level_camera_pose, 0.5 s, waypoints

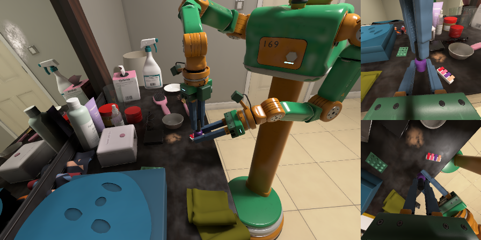R 32 322 451, 2 100 0, 82 -2 57, 16. L 33 368 451, -92 38 4, 3 -2 100, 26. Camera 436, -3 56 83, 100 6 0
R508581363502600500582498557016 L508592363408538504503498600026

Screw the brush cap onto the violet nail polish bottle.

R508580363502600500582499557033 L508592363408538503503499600000
